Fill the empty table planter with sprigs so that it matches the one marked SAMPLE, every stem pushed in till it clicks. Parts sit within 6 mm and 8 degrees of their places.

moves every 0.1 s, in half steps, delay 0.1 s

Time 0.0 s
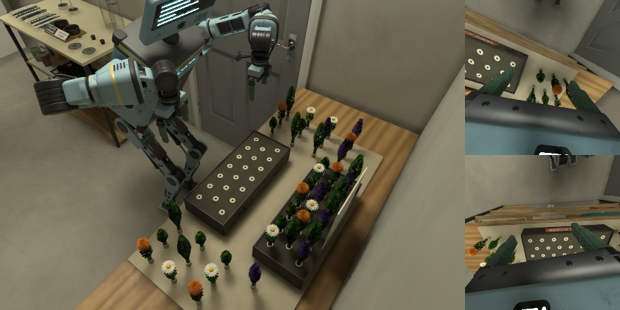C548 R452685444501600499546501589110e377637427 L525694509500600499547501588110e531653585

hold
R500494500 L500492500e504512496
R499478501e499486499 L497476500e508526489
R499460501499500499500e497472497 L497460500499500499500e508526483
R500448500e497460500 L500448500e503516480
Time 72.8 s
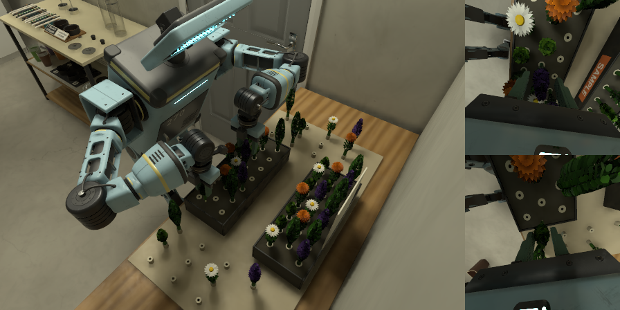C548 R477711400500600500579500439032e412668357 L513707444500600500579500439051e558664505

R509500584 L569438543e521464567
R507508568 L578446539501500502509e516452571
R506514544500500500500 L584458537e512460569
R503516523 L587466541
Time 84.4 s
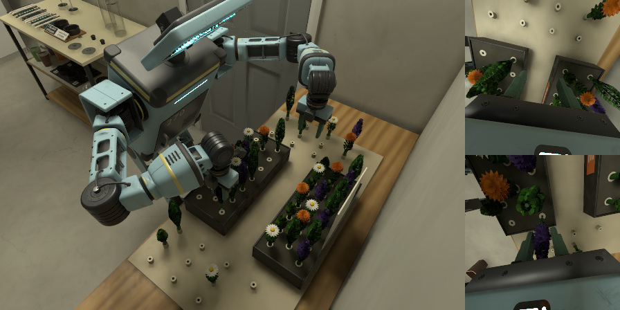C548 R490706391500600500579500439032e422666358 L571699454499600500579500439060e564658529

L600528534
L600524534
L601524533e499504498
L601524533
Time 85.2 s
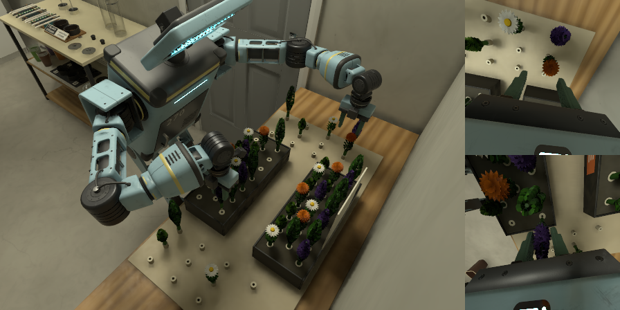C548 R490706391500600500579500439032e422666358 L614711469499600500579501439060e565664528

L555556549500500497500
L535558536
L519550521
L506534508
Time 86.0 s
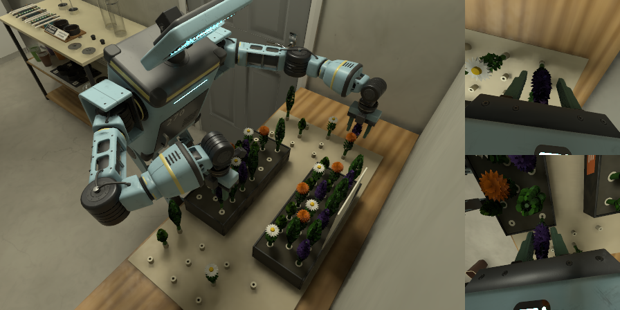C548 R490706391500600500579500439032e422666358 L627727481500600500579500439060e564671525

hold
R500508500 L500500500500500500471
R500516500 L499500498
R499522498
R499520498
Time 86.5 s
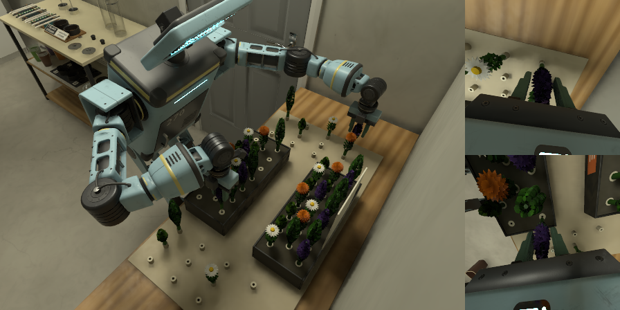C548 R490708391500600500579500439032e422666358 L627727481500600500579500439041e564671525

R499516498
R500510500
hold
L500500500500500500497
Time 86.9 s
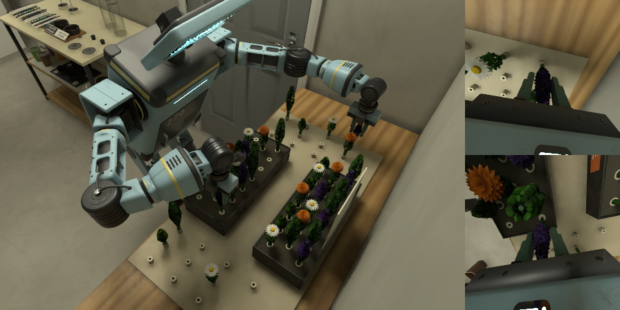C548 R490711391500600500579500439032e421668358 L627727480500600500579500439033e564671525

hold
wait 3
R500510500 L500490500
R500522500 L500476500
R500524500 L502456499
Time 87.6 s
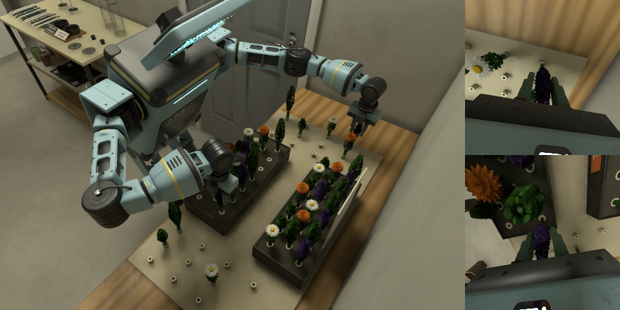C548 R490713391500600500579500439032e421668358 L627726480500600500579500439032e564671525

R498520501 L497446500
R500514500 L483450501e505470526
R499514498498500501516 L464462502
R499512498 L442468497
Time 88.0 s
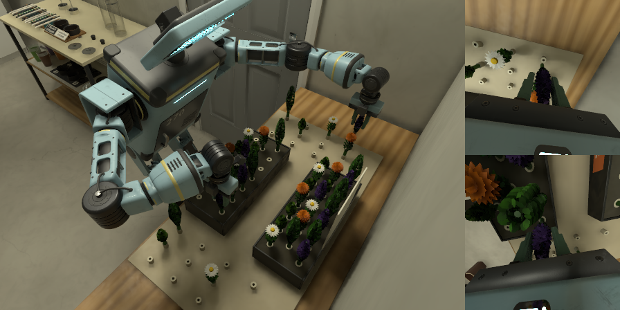C548 R490715391501600500579500439036e421670358 L624715481501600500579500439032e565666528

R502506499 L424470490
R500492500 L410474478
R500488500 L401480463
R500488500 L397486448e499492506
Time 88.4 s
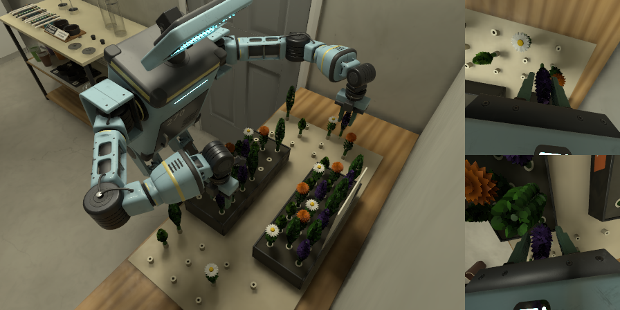C548 R490715391500600500579500439051e421670358 L608709477501600500579499439032e566664541

R500488500 L400490438e499492488
R498476497 L401490437e499494476
R493460490 L401488440e498492468
R485450477 L402486439
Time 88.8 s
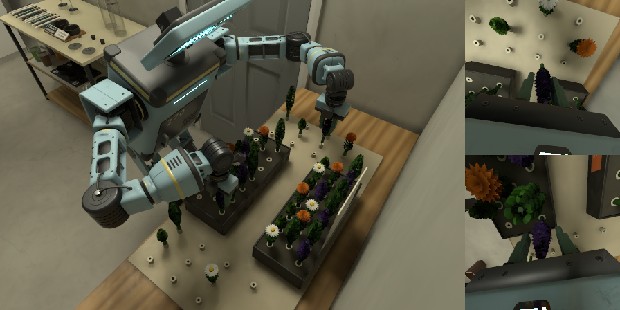C548 R490711390500600500579500439051e421669358 L586707465501600500579499439032e565662539

R477448460 L406482436
R474460440 L404484438
R476476423501500502509 L402486444e493488448
R484494411e462496496 L395490462e494488462
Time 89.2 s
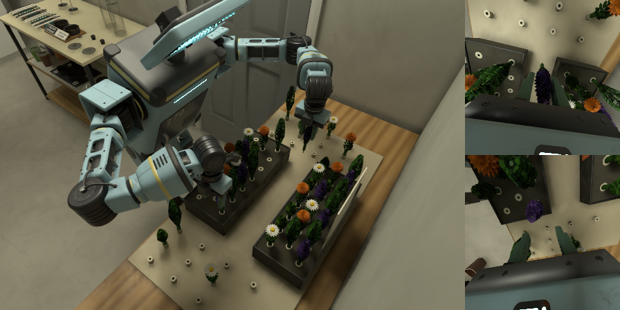C548 R485702380500600500579500439051e415664357 L566703452501600500579500439032e565661530

R494508404500500500500 L391494483e495494474
R507522404 L397500501e496496485
R516538407 L410510511e498500491
R519550410 L436516512
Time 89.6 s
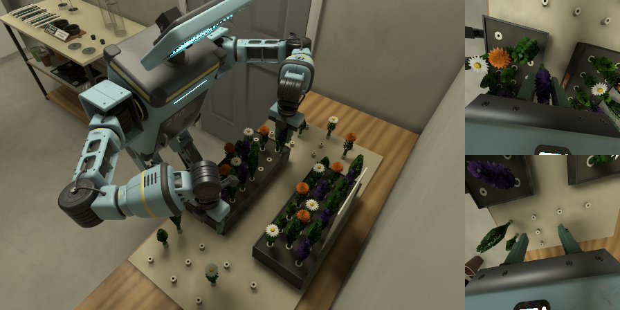C548 R484704360500600501579500439060e409665357 L543703449501600500579499439032e563659523

R515560415 L462522509
R507566424 L482518503
R494574434 L494510502
R488574451
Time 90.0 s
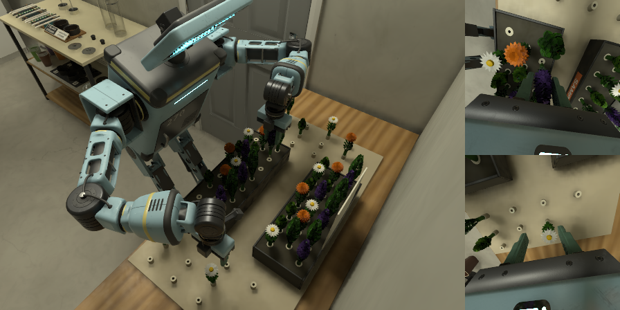C548 R487717343500600501579501439060e412669357 L536706451500600500579500439036e563660522

R487570470 L501500502498500501497
R491556485
R496540495 L502500499500500500500
R499524498 L500500500500500500506
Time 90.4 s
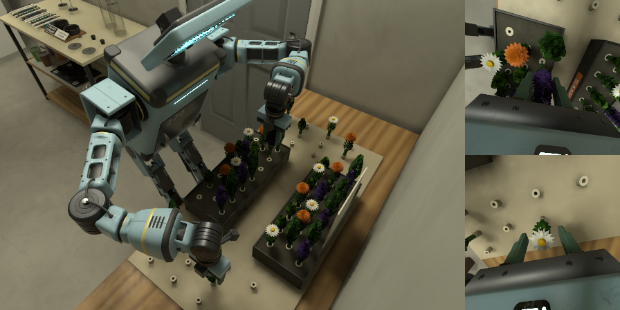C548 R484730337500600500579500439060e410675357 L536706451500600500579500439039e564661523

L500500500
L500500500500500500506
hold
hold
R500500500500500500471 L501508502500500500507
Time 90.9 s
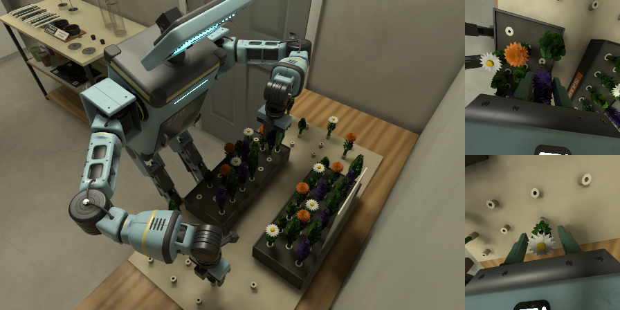C548 R484732336500600500579500439060e410676357 L536706451500600500579500439040e563661522

R498498501 L501516502
L500522500
L499520498
L499514498
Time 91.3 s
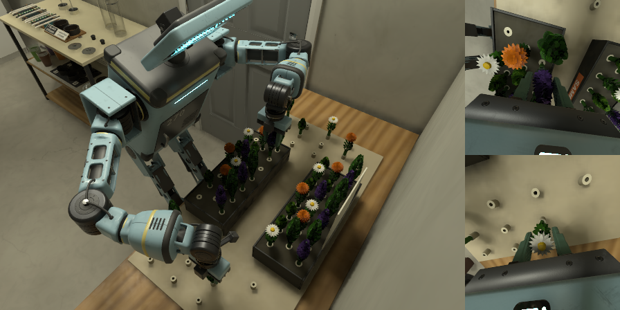C548 R484732337500600500579500439036e410676357 L536709451500600500579500439040e564662523

L500510500
hold
R500500500500500500497
hold
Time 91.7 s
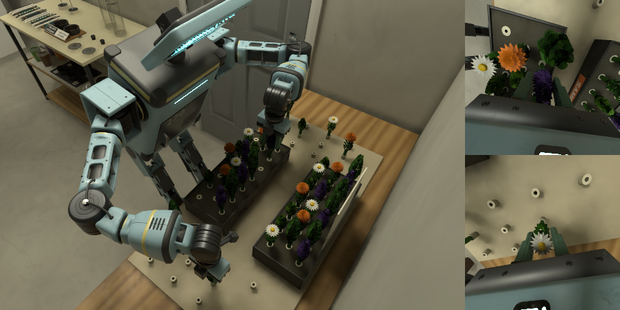C548 R484732337500600500579500439033e410676357 L536712451500600500579500439040e564664523

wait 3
R501490502 L500510500
R500476500 L500520500
R502458499 L500524500
R501446502 L500520500
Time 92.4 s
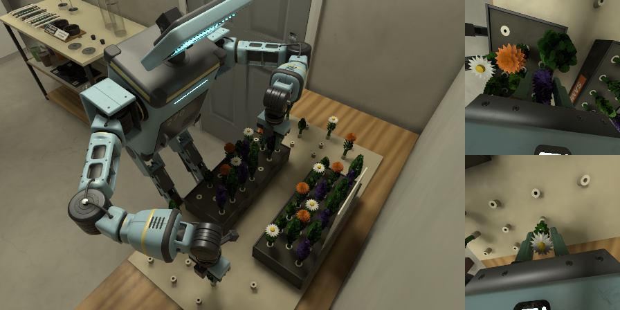C548 R484730337500600500579500439032e410675357 L536714451500600500579500439040e564665523

R498448517 L500514500
R494456532 L502514499500500500511
R491464560e479482499 L502512499
R486466584e472482499 L502508499
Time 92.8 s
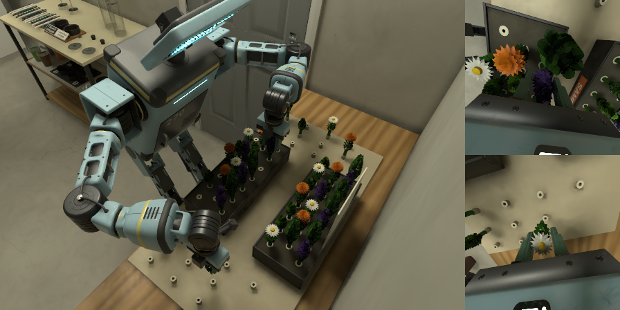C548 R483719340500600500579500439032e409671357 L536715451500600499579499439041e564666523

R480474601 L500492500500500500500
R475482605 L498488501
R476486607 L497488500
R478488605 L500482500
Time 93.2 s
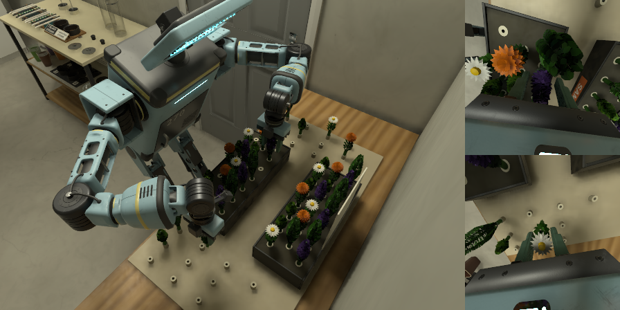C548 R479714360500600499579499439032e403669357 L536715451500600500579500439051e564666523

R479486607 L503466500
R477486608 L506446505e498464504
R477488608 L515426516
R479492604e527488499 L525418529
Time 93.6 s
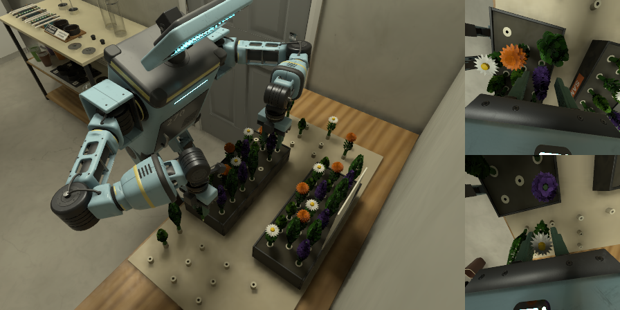C548 R475711383500600499579499439032e403668357 L536708451500600500579500439051e564661523

R481496593 L533430543
R484502578 L541450554
R489508554 L550478565
R494512532 L558500572501500502509
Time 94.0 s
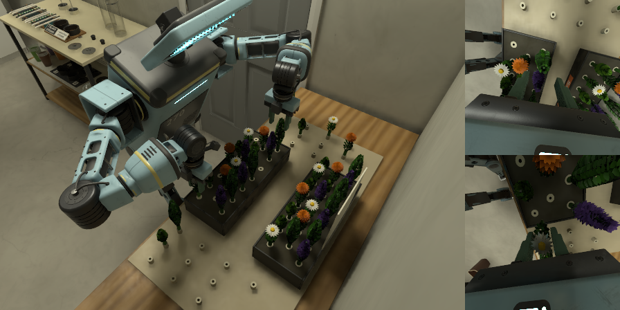C548 R470710403500600499579499439032e410667357 L543693460500600500579500439051e564655532

R498510514 L560526575
R501504504 L561548569e497526585
R500502500500500500497 L556566563
L548576559
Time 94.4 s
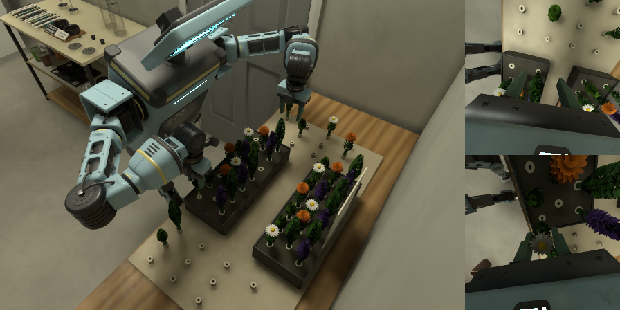C548 R470712407500600500579500439037e412667357 L556698475499600500579500439060e565660550

L544582557
R500498500500500500497 L544582554
L546578556
R500500500 L545576556
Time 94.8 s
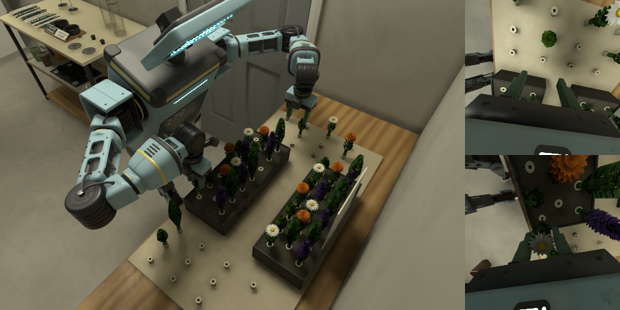C548 R470712407500600500579500439040e412667357 L566715487500600500579500439060e562668564

L539568548
L531560537
L520544523
R500500500500500500506 L509530511
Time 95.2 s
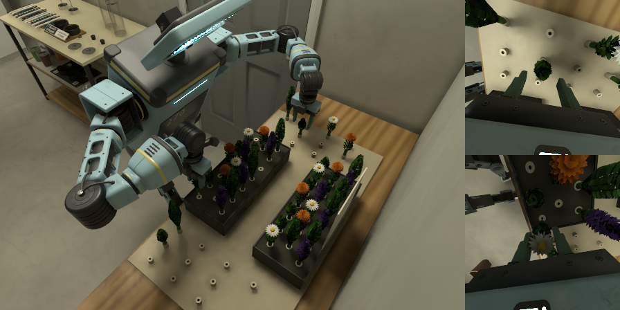C548 R470712407500600500579500439040e412667357 L574730498500600500579500439060e559673573

L504516505
hold
hold
hold
hold
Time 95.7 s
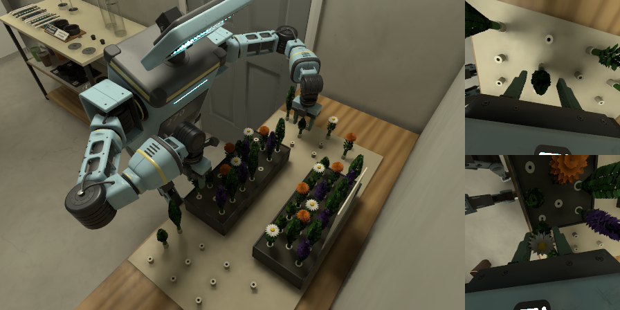C548 R470712407500600500579500439041e412667357 L575734499500600500580500439060e558674574

R500508500500500500507 L497500500500500500470
R502516499 L496500501
R499522498
R499520498
R499516498
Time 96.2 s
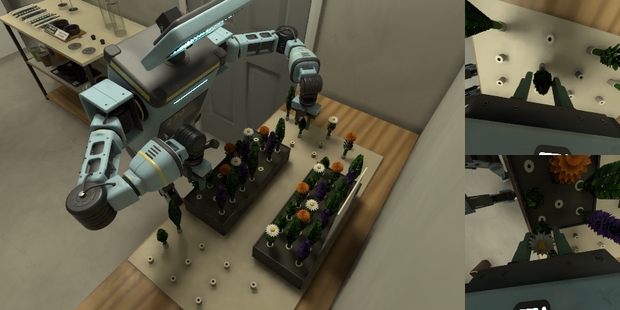C548 R470715407500600500579500439041e412669357 L575734499500600500580500439037e558674574

R500510500
hold
hold
hold
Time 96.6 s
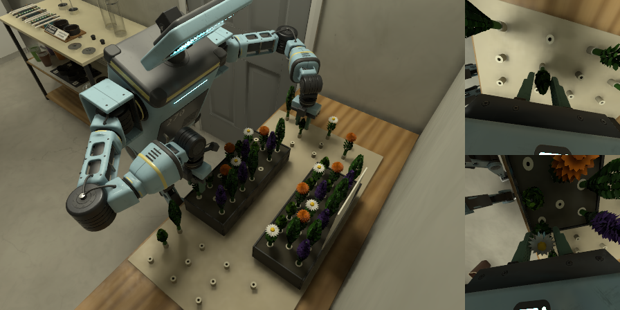C548 R470717407500600500579500439041e411670357 L575734499500600500580500439033e558674574

R500510500 L500488500e500490503
R500522500 L500474500e502484499
R500524500 L500458500
R500520500 L497448500
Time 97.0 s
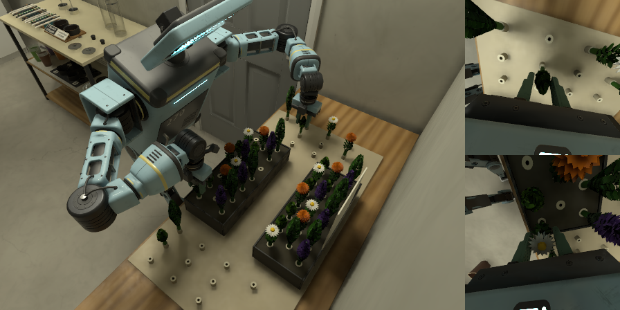C548 R470720407500600500579500439041e411671357 L575730499500600500579500439033e558672574

R500510500 L488444494
R500510500501500502510 L473452488
R502508499501500502500 L452456477
R502504499 L429458466
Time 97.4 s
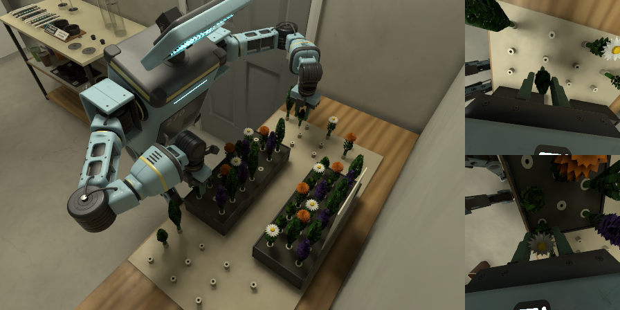C548 R470721407500600500579500439049e411672357 L571719498500600500580500439033e559669574

R500492500 L414466463
R498488501 L408476462e514484456
R500488500 L405482462e516484452
R502484499 L405486462e516486442
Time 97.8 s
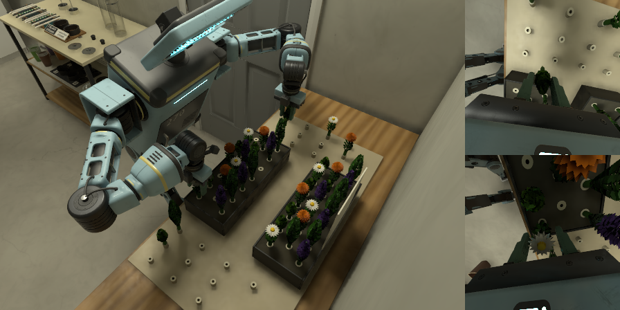C548 R470720407500600500579500439051e411672357 L552712490500600500579500439033e561667567

R498466497 L405492462
R494448492 L411490463
R487446483 L420498468
R478456471 L435506474
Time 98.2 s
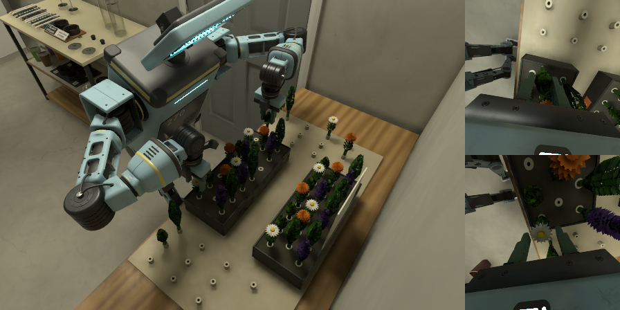C548 R469712405500600500579500439051e411669357 L533710482500600500579500439033e565664553

R469476453e434486500 L457514483
R460498438e414496503 L475516491
R454522427e400510508
R450542425500500500509e401518516 L497504500
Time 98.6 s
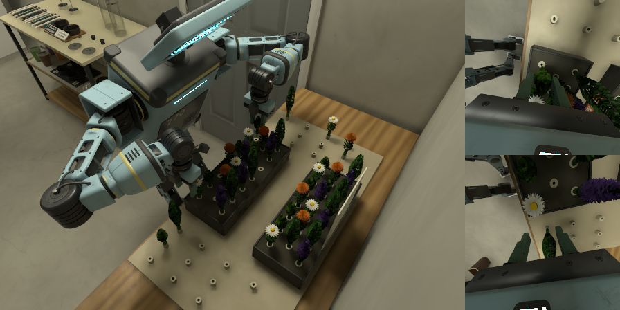C548 R461708394500600500579500439051e398666357 L524713479500600500579501439035e566665544

R458550439 L502498499499500498497
R469554456 L500500500
R482544473
R491532489 L500502500500500500506
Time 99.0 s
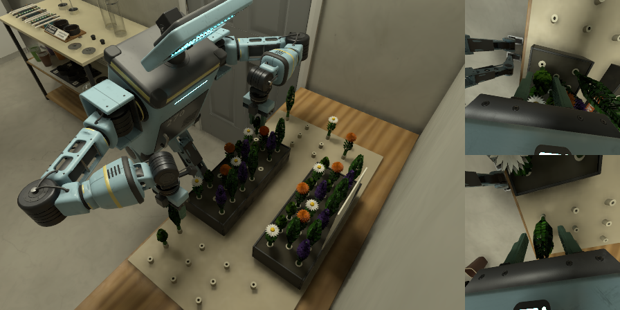C548 R453719382500600500579500439060e381670361 L524713479500600500579500439039e566665543

R499516498
L500500500500500500506
R500500500
hold
L500500500500500500506
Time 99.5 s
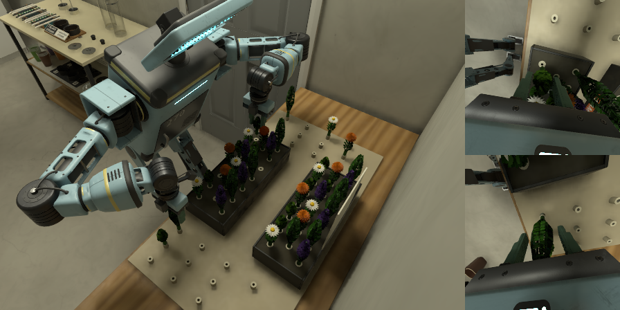C548 R453722382500600500579500439060e379671361 L524713479500600500579500439040e566665543

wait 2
R500500500500500500471 L501508502500500500507
L500516503
L497522500e500504500
L498520497
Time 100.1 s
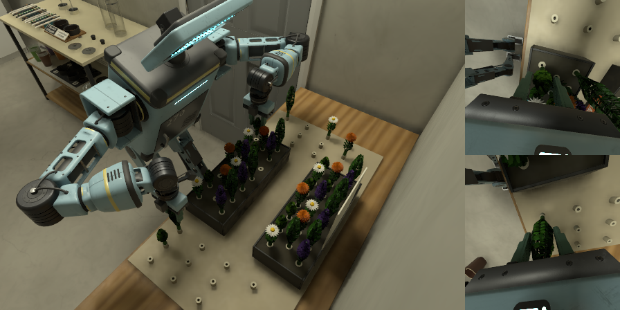C548 R453722382500600500579500439040e379671361 L524715479500600500579500439041e566666544

L499516498
R501500502 L500512500
hold
hold
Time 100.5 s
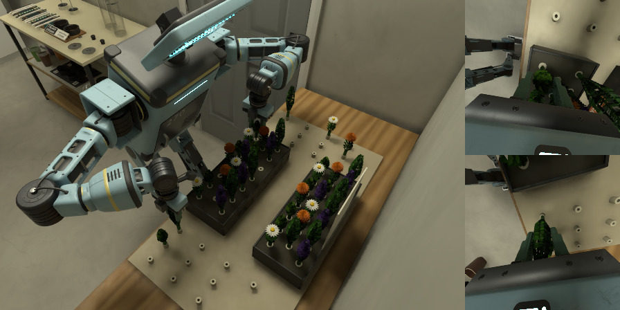C548 R453722382500600500579500439032e379670361 L524718479500600500579500439041e566667543

hold
R500488500500500500497 L500510500
R500474500 L500520500
R500458500500500500497 L500524503
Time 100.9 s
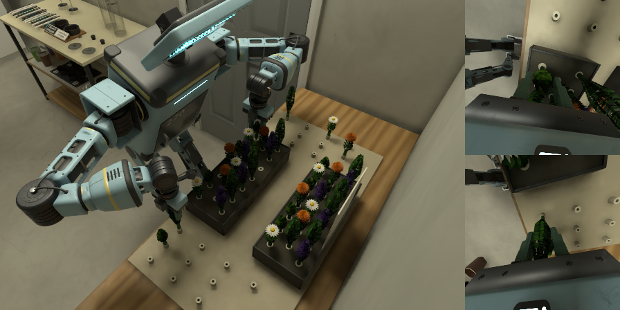C548 R453720382500600500579500439032e379670361 L524720479500600500580500439041e566668543

R502444499500500500497 L498520501
R512428503500500500497 L500512500
R527418509501500502497 L500512500501500502510
R547418519501500502497 L500510500
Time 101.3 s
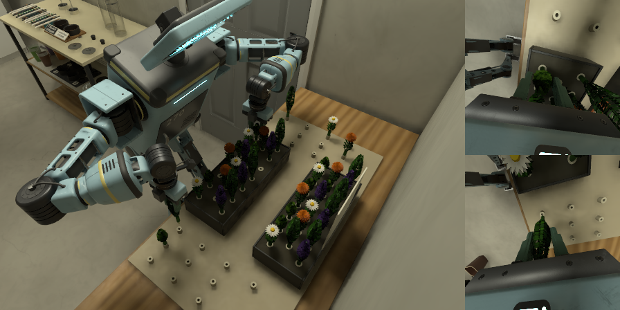C548 R454707383500600500579500439031e381667360 L524722479501600500579499439042e566669543

R565426528500500500497e592466485 L502500499
R575444541500500500497e600464489 L502492499
R579464553500500500497 L500488497
R579490563500500500497 L500486497
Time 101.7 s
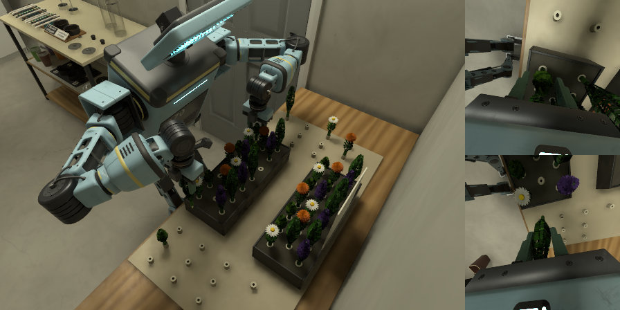C548 R468693390500600500579500439031e399661357 L524722479500600500580500439050e566670544

R573512562500500500497 L502482499
R558532556500500500497 L509470508
R541542544500500500497 L518458524
R522540526499500498497 L535454546
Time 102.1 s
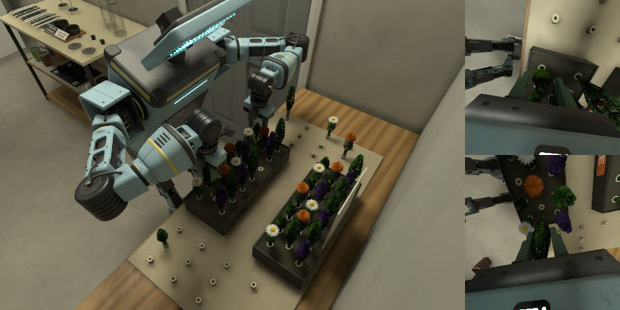C548 R482696402499600500579501439031e421660359 L525717480500600500580500439051e566668545

R510532513499500498497 L550456565
R502518503502500499497 L561472576
R501506502502500499497 L568488579500500500509
R500500500500500500497 L572498581
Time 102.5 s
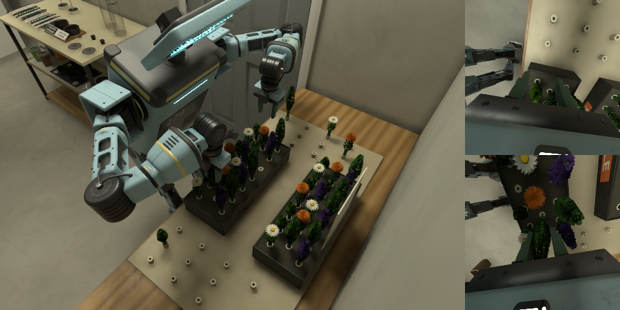C548 R485702405500600500579500439031e425663359 L537710494500600500579500439051e562665563

R500500500500500500497 L571504582
R499500498500500500497 L568504582
R499500498500500500497 L565504581
R499500498500500500497 L564514580
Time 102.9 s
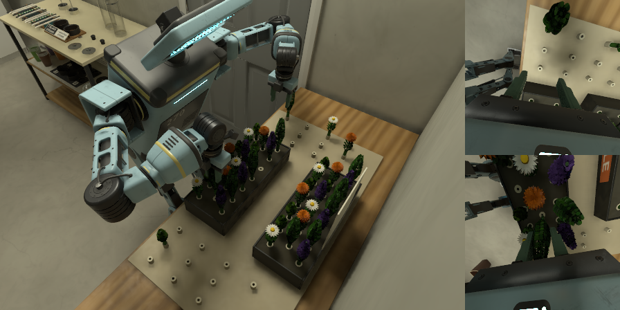C548 R485702405500600500579500439031e425663359 L551710512500600500579500439060e552667586

R500500500500500500497 L561528576
R500500500500500500497 L549540561
R500500500500500500497 L534546544
R500500500500500500497 L518542524
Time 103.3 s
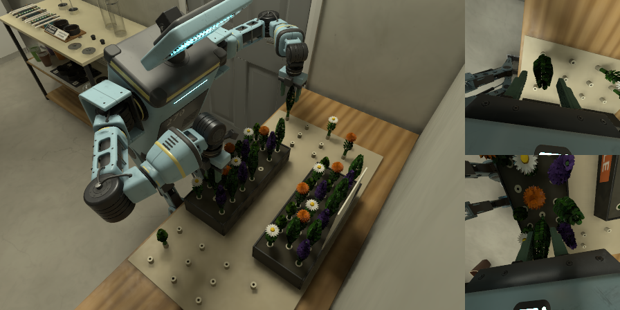C548 R485702405500600500579500439031e425663359 L563717526500600500579500439060e541668599

R500500500500500500497 L509530511500500500500
R500500500500500500497 L502516503
R500500500500500500497
R500500500500500500497
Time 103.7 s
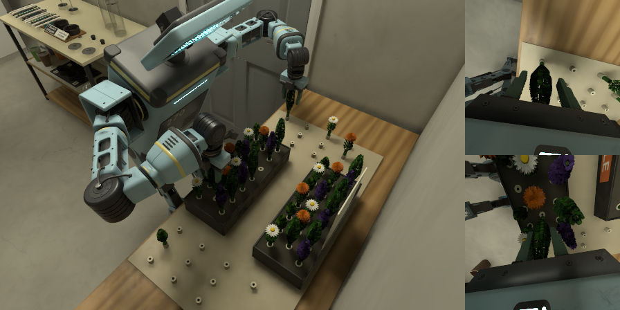C548 R485702405500600500579500439031e425663359 L565722529500600500579500439060e539668601

R500500500500500500497
R500500500500500500497
R500500500500500500497
R500500500500500500497
R500500500500500500497
R500502500500500500495 L500500500500500500471
R498508501
R497516502 L499500498
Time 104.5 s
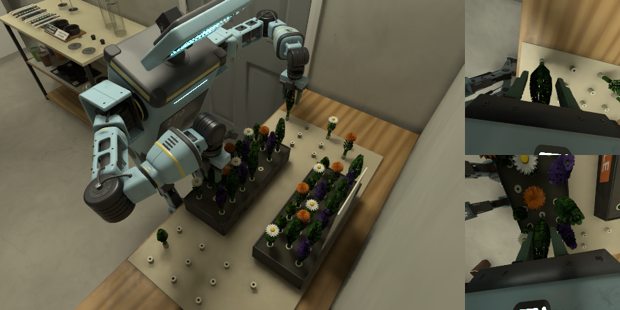C548 R485702405500600500579500439030e425663359 L565722529500600500579500439048e539668601

R497520500e493502498
R498520497
R499514498
R498510501
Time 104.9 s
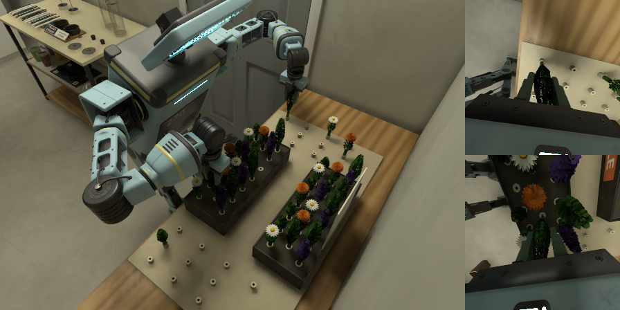C548 R484706405500600500579500439030e423664359 L565722528500600500579500439032e539668601

hold
hold
hold
R501510502 L500488500
R501520502 L500474500
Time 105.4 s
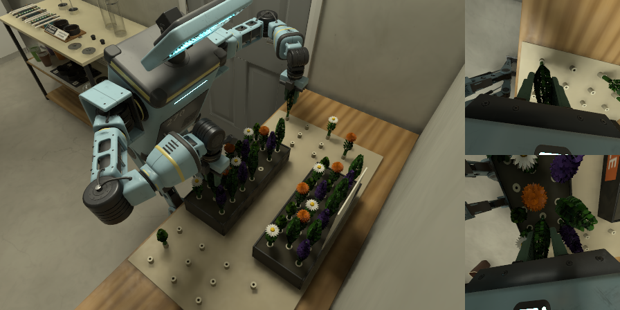C548 R484707405500600500579500439030e423665359 L565722528500600500579500439033e539668601

R500524500 L500458500
R500520500 L500448497
R500514500 L501452484
R500514500501500502518 L499464466
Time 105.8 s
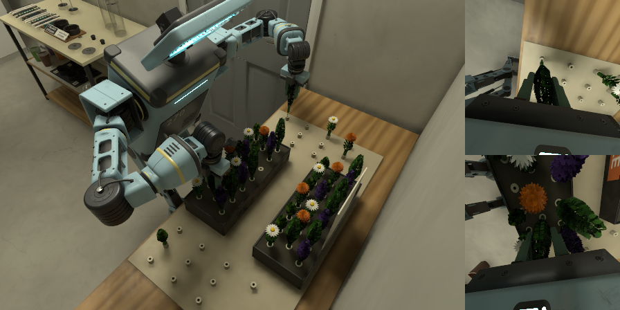C548 R484710405501600500579499439033e423666359 L565714528500600500579500439033e540668601

R500512500 L500468437e549490449
R500506500 L499470413
R499492498 L497468401
R499488498 L494474396
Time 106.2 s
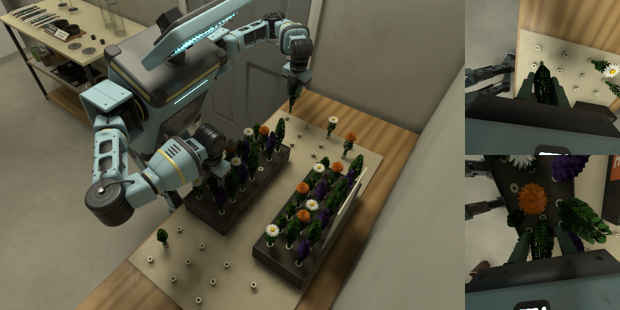C548 R484711405500600501579500439051e423667359 L565706516500600500579500439033e549666590

R500488500 L494476396
R500484500 L492480395
R498466497 L491482396e535480398
R493446490 L489482395
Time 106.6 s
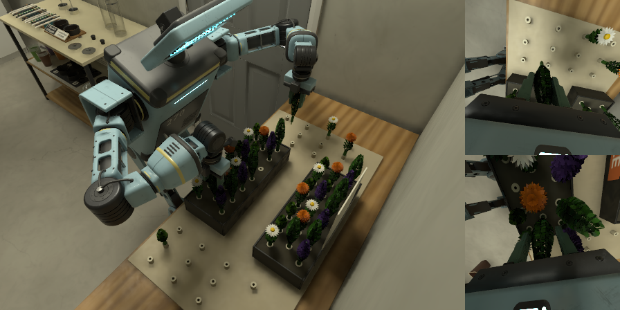C548 R484709405500600500579500439051e423666359 L563701494500600500579500439033e560664569

R483438481 L491482396
R471442472 L492482395
R457462460 L489484395
R444486450 L484486397
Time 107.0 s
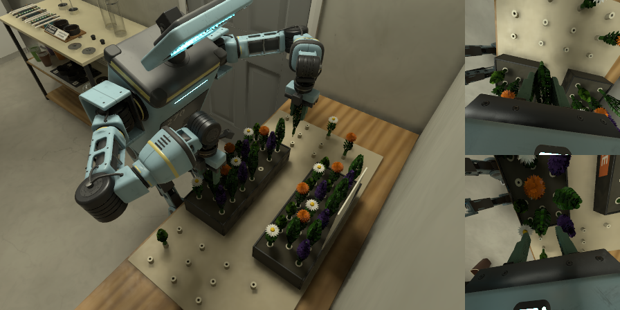C548 R480697401500600501579500439051e419661358 L561697471499600500579501439033e565660546

R432514444 L467490402500500497500e490480402
R425534442500500500509 L451494407
R425554445 L435498416
R429566451 L425504429
